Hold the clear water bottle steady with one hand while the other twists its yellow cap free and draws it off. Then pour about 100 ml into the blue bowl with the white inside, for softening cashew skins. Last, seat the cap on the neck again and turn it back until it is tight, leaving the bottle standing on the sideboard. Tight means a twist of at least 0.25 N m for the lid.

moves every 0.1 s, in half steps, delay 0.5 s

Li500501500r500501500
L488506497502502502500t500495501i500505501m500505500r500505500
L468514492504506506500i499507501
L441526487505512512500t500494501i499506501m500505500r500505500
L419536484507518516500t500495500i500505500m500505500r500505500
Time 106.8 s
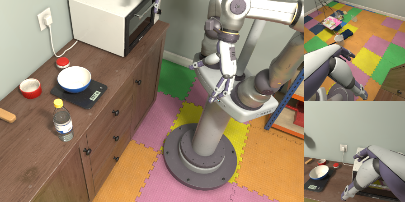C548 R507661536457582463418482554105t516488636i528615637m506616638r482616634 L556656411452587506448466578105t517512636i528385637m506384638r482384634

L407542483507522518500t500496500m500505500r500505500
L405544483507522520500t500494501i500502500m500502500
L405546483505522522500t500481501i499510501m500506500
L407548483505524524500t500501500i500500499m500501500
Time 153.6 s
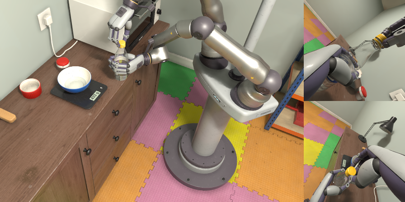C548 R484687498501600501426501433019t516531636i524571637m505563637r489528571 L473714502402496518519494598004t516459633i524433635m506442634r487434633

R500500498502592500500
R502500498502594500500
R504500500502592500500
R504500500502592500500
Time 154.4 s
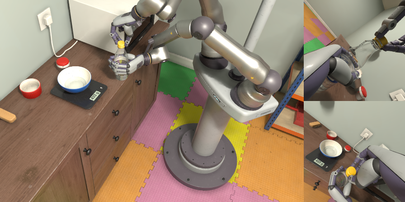C548 R485687498500600499408500540019t517531636i524571637m505563637r489528571 L473714502402496518519494598004t517459633i524433635m506442634r487435632

Ri498473488m500488494
hold
R500500498
hold
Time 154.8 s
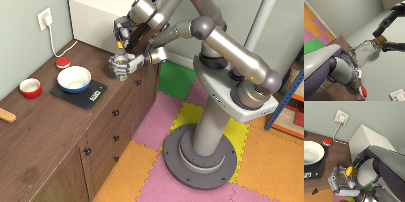C548 R486687498499600499451500587019t517531636i524571637m506563637r489528571 L473714502402496518519494598004t516459633i524433635m506442634r487435632

hold
Rt503525492i499483494m500493497
R500500500500496498500t500504499i500497499m500499499
R500500500500492498500t500499500i500501500m500501500
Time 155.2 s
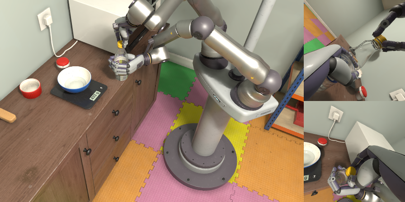C548 R486687498500600501457499590019t517531636i524571637m505563637r489528571 L473714502402496519519494598004t516458633i524433635m506442634r487435632

R500500500498488498500t500499500i500501500m500501500
R500500498498472500500t500499500i500502500m500501500
R498498498500452500500t500498500i500502500m500502500
R498498498500426500500t500494500i501507500m500511500r500500505
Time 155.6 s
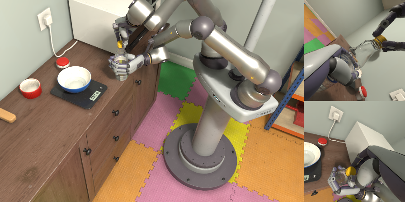C548 R486687498500600501457499590020t517530636i524571637m505563637r489528571 L473714502402496519519494598004t516459633i524433635m505442634r487435632

R498500498500404500500t499495500i501508500m500515500r500501510 Lt502481493i499513497m500501500
R498498500500392500500t499497500i501508500m500515500r500501510
R500500500498392500500i500501500m500507500r500502510
R500498502498394500500i500497500m500500501r500502508
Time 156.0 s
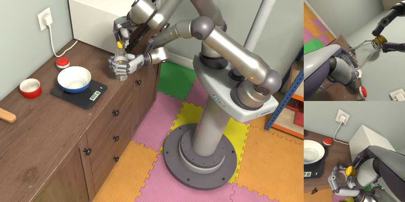C548 R486687498500600500442500582025t517528637i525575638m505565637r489528571 L473714502402496518519494598004t516459633i524433635m505442634r487435632

R500498502498400500500t500501500i500495500m500497500r500501506
R498498502498414502500m500497500
R498498502498428500500r500500502
R496498502498434500500
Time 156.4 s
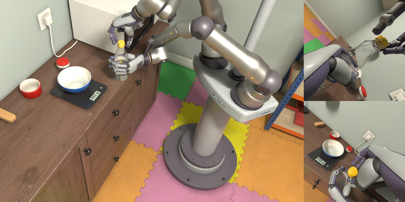C548 R485687498501600501406500534041t517524637i525583638m506580637r489529579 L473714502402496518519494598004t515459633i524433636m506443634r487435632

R496498502500436500500
R498500500500438500500
R500502500500436500500
R500502500500436500500
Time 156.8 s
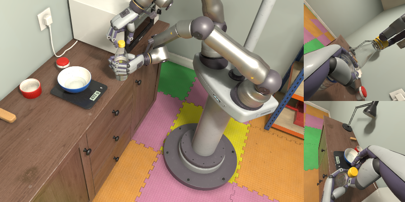C548 R486688498500600501408501462038t516524637i525579638m505579638r489530587 L473714502402496518518495598004t515459633i524433636m505443634r487435632

R500500498500440500500
R502500498500448500500
R502500500500468498500
R500502502500488498500
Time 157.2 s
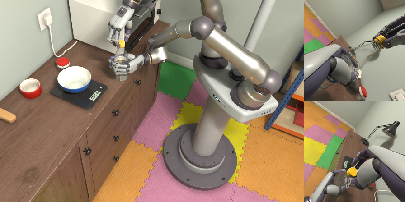C548 R485687498500600501436501423038t517524637i525579638m506579638r489530588 L473714502402496518518495598004t515459633i524433636m505443634r487435632

hold
R500500500
R500500500502500500500t500502500i500497500m500498500 Lt505481493
R500500500t500504500i500495500m500496500
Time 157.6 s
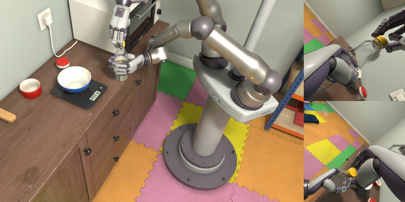C548 R485687498500600500478500403038t517524637i525579638m505579638r489530588 L473714502402496518518495598004t515459633i524433636m506443634r487435632

Rt500504500i500495500m500496500
Rt500504500i500495500m500496500
Rt500504500i500495500m500496500
Rt500504500i500495500m500496500
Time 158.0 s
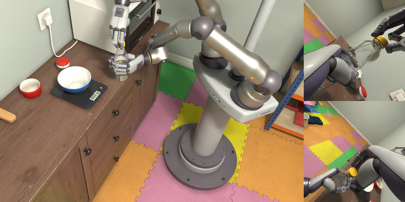C548 R485687498500600500480500402038t517524637i525579638m506579638r489530588 L473714502402496518518495598004t515459633i524433636m506443634r487435632

Rt500499500i500500499m500496500
Ri500501499m500495500
Rt501516496i499490498m500494498r500500498
Rt503533489i499482495m500488494r500499495
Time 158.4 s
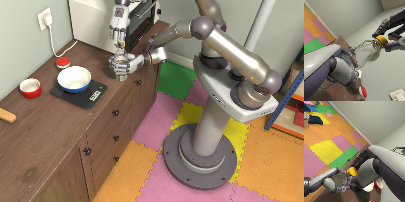C548 R485687498500600500480500402028t517528637i524573638m506574638r489530588 L473714502402496518518495598004t515459633i524433636m505443634r487435632

R500500500500502500500t503530490i499484496
R500500500500514500500t503529490i499484495m500488494r500499495
R500500500500528500500t503530489i499483494m500487494r500499495
R500500502500548500500r500499495
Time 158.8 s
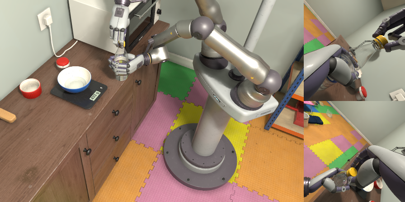C548 R485687498500600500480500402027t517528637i524572637m505570638r489530588 L473714502402496518518495598004t515459633i524433636m505443634r487435632

R500500502500564500500r500499495
R502500500500566500500t504532488i499482494m500486493r500499495
R502500498500564502500t504537484i498479492m500483491r500499495
R502500498500564502500t505541482i498477491m500481491r500500495
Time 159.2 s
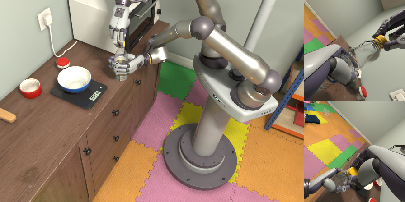C548 R485687498500600500473501404022t516531637i524571638m506570637r489529582 L473714502402496518518495598004t515459633i524433636m505443634r487435632

R502500498500566500500t505541481m500481490r500500496
R502500498500568500500r500500497
R502500498500572502500
R500500500500570502500
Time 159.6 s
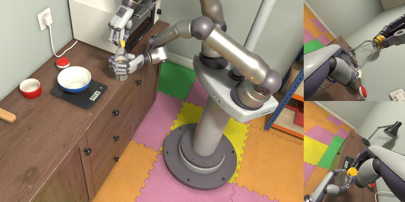C548 R485687498501600501434501425022t517531637i524570638m506570637r489528576 L473714502402496518518495598004t515459633i524433636m505443634r487435632

R500500500500562500500
R500500500500552498500
R500500500500540498500
R502500500500534500500
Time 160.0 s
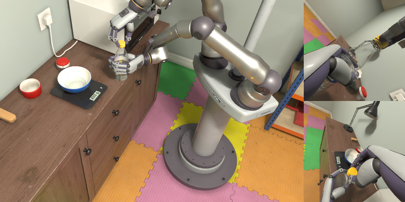C548 R485687498501600500406501466022t517532636i524570638m505569637r489528571 L473714502402496518518495598004t516459633i524433636m506443634r487435632

R502502502500534500500t512540482i498477491m500479490
R500500500500528498500
R500500500502520498500t515540482
R502500500502514498500
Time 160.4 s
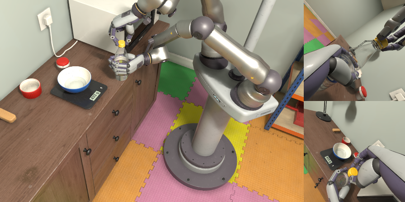C548 R485687498500600500400500507022t512532636i524570638m505571637r489528571 L473714502402496519519495598004t515459633i524433636m506443634r487435632

R502500500500512498500
R500500502500512498500t516541482
R500500500500498500500t517541481 L500498500500500500500
hold
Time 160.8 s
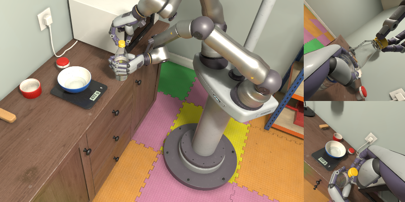C548 R485687498500600500404500527021t509532636i524570638m505571637r489528571 L473714502402496519519495598004t515459633i524433636m505443634r487435632

hold
hold
hold
R500500500500510500500t516542481
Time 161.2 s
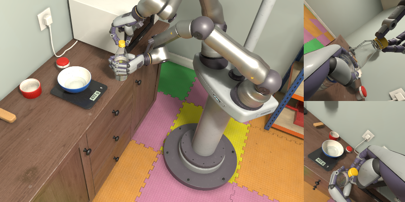C548 R485687498500600500406500535022t510532636i524569638m505571637r489528571 L473714502402496519519495598004t515459633i524433636m506443634r487435632

R500500500500516500500 L500500500500498498500
R500500500500518498500
R502500500500516498500
R502500500500510500500
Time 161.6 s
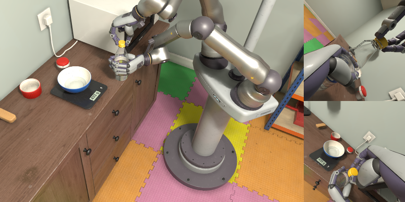C548 R485687498500600500405500532022t512532636i524569638m506571637r489528571 L473714502402495520520495598004t515459633i524433636m506443634r487435632

R500500500500506500500t517542480i498477490 Lt505481494i499513496
hold
hold
R500500500500500498500t514532488i498482494m500484493
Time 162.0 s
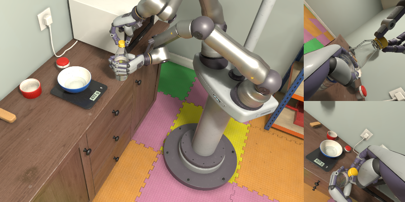C548 R485687498500600500408500539022t512532636i524569638m505571637r489528571 L473714502402496520520495598004t515459633i524433636m506443634r487435632

R500498500500498498500t505512497i499494498m500495498
R500498502500498500500t500499500i500501500m500501500
R502498500500498500500t500499500i500501500m500501500 Lr500500501
R502494500500504500500t501499500i500502500m500502500
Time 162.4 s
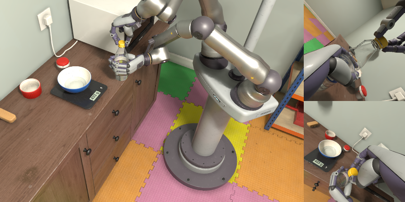C548 R485687498499600500410499543022t512532636i524569638m506571637r489528571 L473714502402496520520495598004t516459633i524434635m506443634r487435632

R500490500500508500500t501499500i500502500m500502500
R500480504t502495500i501505500m500505500r500500503 Lt505479493r500502499
R502470508498500504500t503489500i501512500m500511500r500501510 L498498498
R509464516498494508500t503489500i501512500m500511500r500501510 L494494490500502500500
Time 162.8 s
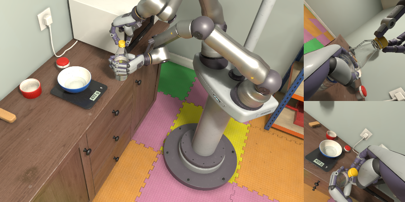C548 R485687498500600500409499540026t511529637i524570638m505572638r489528571 L473714502402496519520495598005t516460633i524434635m505443634r487435633

R515464527499488514500t503494500i501508500m500506500r500502510 L487490479
R520464539497484520500i500502500r500502508 L476484459500504498500
R522466547495480524500r500502506 L463478442500508498500
R525468551495478526500r500501504 L454478424500510500500
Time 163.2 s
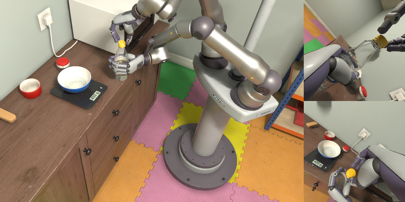C548 R485685498500600501410499543030t512527637i524574638m506575638r489528571 L473714502402496519519495598005t516460633i524434635m505443634r487434633

R527470555495478528500 L448482414500510500500
R527470553495478528500 L446486411498510498500
R525472553495478526500 L443490409498512498500
R522476547497480522500 L443498409500512500500
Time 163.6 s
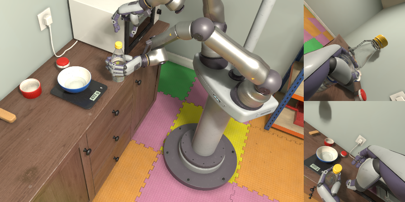C548 R488676505487599498407489534050t516518637i526585638m505585638r489530585 L469711496402496521521495598005t516460633i524434635m506443634r487435633

R520480539497484518500 L443504407500512500500
R513486527499488512500 L445508409500510498500
R507490518498492508500 L443512407500510498500
L443516409500512498500
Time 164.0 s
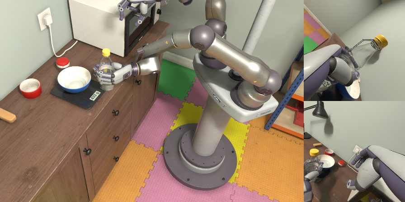C548 R493669516467594490407469519050t516518637i525584638m505585638r489530588 L458708478404496529529496596005t516460633i524434635m505443634r487435633

L445520409498512500500
R500500500 L446528411498510500500t503479493i499512497
L448534416500510498500
L456536428500508498500
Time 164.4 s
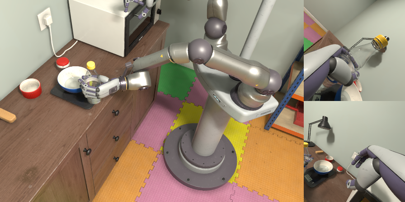C548 R496665523457589484410458509050t516518637i525584638m506585638r489530588 L445709459407496537537496593005t516460633i524434635m506443634r487435633

L467534442500506500500
L480528465
L489522481500500500500
L496512494
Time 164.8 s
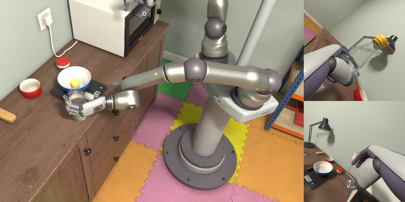C548 R496665524457589484410458509050t516518637i525584638m505585638r489530588 L433714440411497545545496589005t516460634i524434635m505443634r487435633

L498510498
hold
hold
hold
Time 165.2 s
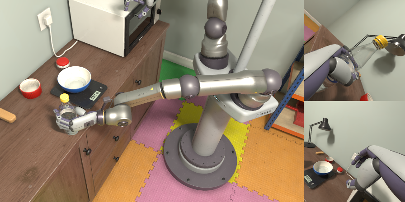C548 R496665524457589484410458509050t516518637i525584638m505585638r489530588 L427721429413497549549496587005t515460634i524433636m506443634r487435633

L500500500
Lt504479492i499513496m500500501r500500501
hold
hold
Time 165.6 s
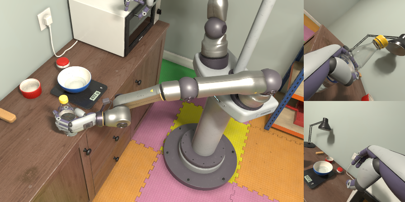C548 R496665524457589484410458509050t516518637i525584638m505585638r489530588 L427722428413497549549497587005t516460634i524433636m506443634r487435633

Lm500501499r500503499
hold
hold
hold
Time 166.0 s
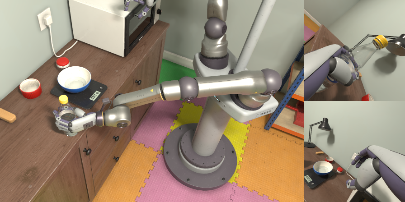C548 R496665524457589484410458509050t516518637i525584638m505585638r489530588 L427722428413497549549496587005t516460633i524434635m505443634r487434633

Lt502485495i499508498r500501500
Lt501496499i500502499r500501500
Lt500501500i500499500m500499500r500499500
Li500499500m500498500r500498500
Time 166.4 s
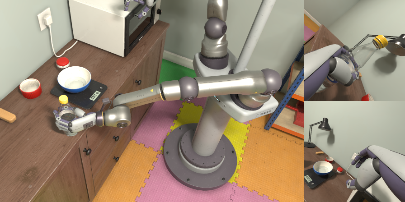C548 R496665524457589484410458509050t516518637i525584638m505585638r489530588 L427722428413497549549496587004t516459633i524434635m506443634r487435633

Lt500499499i500499500m500497500r500497500
Lt500499499i500499500m500497500r500497500
Lt500504501i501494501m500490502r499494500
Lt501514502i502483502m500483503r499486500
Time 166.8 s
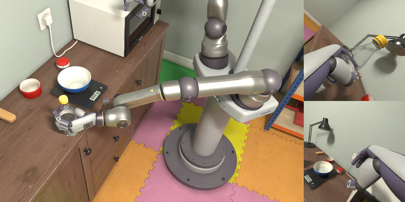C548 R496665524457589484410458509050t516518637i525584638m506585638r489530588 L427722428413497549549496587007t516462634i524432635m506443634r487435633

Lt501523502i502474502m500477503r498478500
Lt502530501i503471500m500477502r498478500
Lt501528499i502480500m500479501r498482500
Lt500518500i501488501m500478501r498483500
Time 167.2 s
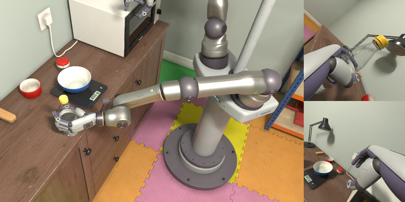C548 R496665524457589484410458509050t516518637i525584638m505585638r489530588 L427722428413497549549496587014t516466634i524429636m506440634r487432633

Lt499510500i501493501m500480500r499486500
Lr499489500
Li500497500
Li500500499
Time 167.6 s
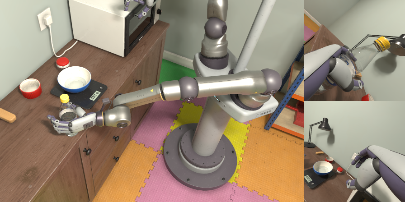C548 R496665524457589484410458509050t516518637i525584638m505585638r489530588 L427722428413497549549496587061t517488637i527404638m505417637r485411634

Li500501500
L504502498
L508504496
L513502489
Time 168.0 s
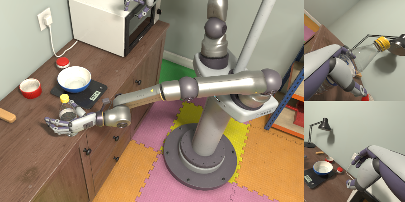C548 R496665524457589484410458509050t516518637i525584638m506585638r489530588 L427722428413497549549496587100t516507636i528390638m505391638r483391634

L519498483
L527496477
L535494474
L545490470
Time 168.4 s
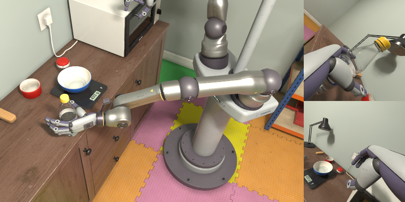C548 R496665524457589484410458509050t516518637i525584638m505585638r489530588 L427722428413497549549496587100t516507636i528390638m505390638r483390634

L550484467498502496500
L552474467496502492500
L552466465491500486500
L549462470489500483500
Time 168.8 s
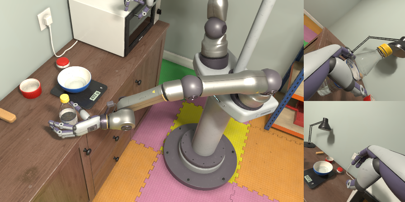C548 R496665524457589484410458509050t516518637i525584638m506585638r489530588 L431722425413497548549496587100t516507636i528390638m505390638r483390634

L541462476491502482500
L529472485493502486500
L517482489496500490500
hold
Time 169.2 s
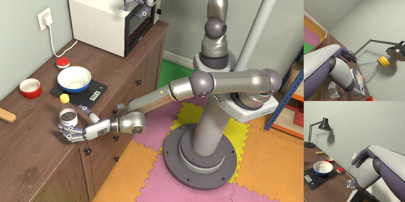C548 R496665524457589484410458509050t516518637i525584638m506585638r489530588 L443718417413501549548496587100t516507636i528390638m506390638r483390634

L502498500
L500500500
hold
hold
